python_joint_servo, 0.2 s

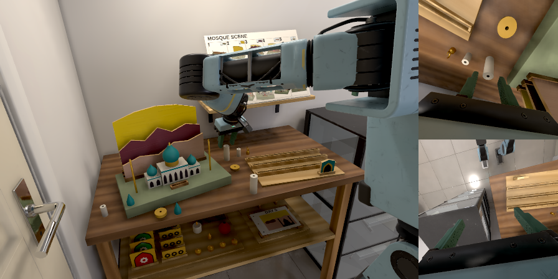R joints 100 38 -82 125 -86 97 -93, 341 -132 279, 0 0 -100, 0 100 0, 110. L joints 91 51 -107 93 -117 56 -116, 532 331 77, 33 6 -94, -18 98 0, 44. Torso joints 505. Base. Camera -337 633 513, 88 -23 -41, -28 -96 -5
right.servo_j([1.748, 0.667, -1.429, 2.183, -1.498, 1.687, -1.621])
right.gripper.move(0.110)
left.servo_j([1.589, 0.892, -1.863, 1.623, -2.048, 0.979, -2.024])
left.gripper.move(0.044)
torso.move(0.505)
base.move(0.000, 0.000, 0.000)

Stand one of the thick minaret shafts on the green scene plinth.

right.servo_j([1.749, 0.668, -1.429, 2.185, -1.497, 1.687, -1.620])
left.servo_j([1.553, 0.878, -1.868, 1.599, -2.088, 0.942, -2.000])
